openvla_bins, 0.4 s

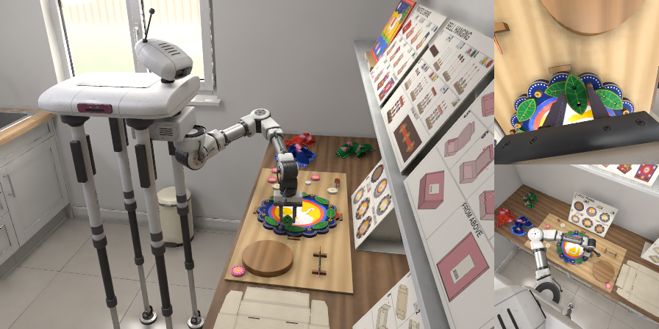R 163 221 1694, 2 90 43, -99 -3 11, 39. Base. Camera 1005, -2 -90 -43

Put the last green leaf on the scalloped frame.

95 101 186 128 136 131 77 128 128 128
